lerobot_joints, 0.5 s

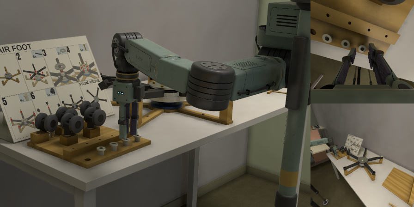R joints -99 91 83 121 86 95 -42, 554 256 58, 1 -1 -100, 33 -94 1, 34. Torso joints 600. Base. Camera -387 1250 513, 62 -74 -26, -76 -65 3
{"j1.pos": -98.5, "j2.pos": 90.8, "j3.pos": 83.3, "j4.pos": 120.7, "j5.pos": 85.8, "j6.pos": 94.8, "j7.pos": -41.6, "grip.pos": 28, "t1.pos": 600.1, "forward.pos": 0.0, "left.pos": 0.0, "turn_left.pos": 0.0}

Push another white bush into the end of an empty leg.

{"j1.pos": -98.0, "j2.pos": 90.6, "j3.pos": 84.6, "j4.pos": 120.4, "j5.pos": 86.7, "j6.pos": 94.5, "j7.pos": -41.9, "grip.pos": 28, "t1.pos": 600.1, "forward.pos": 0.1, "left.pos": -0.1, "turn_left.pos": 0.0}
